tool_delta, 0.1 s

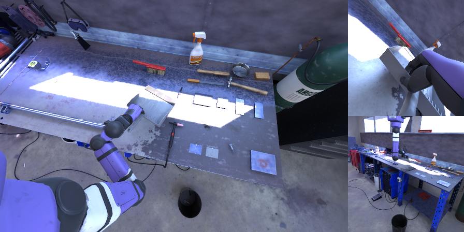R -223 681 284, 12 97 19, 23 -21 95, 0, tips 16 43 121, 22 58 122, 5 51 123, -11 48 117, -27 52 107. Base. Head 83 69. Camera 1704, 0 93 36, 100 0 0

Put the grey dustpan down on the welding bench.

R499500499500500500500t495531481i498486495m501482489r500495497l500501500 B510529549 E500500
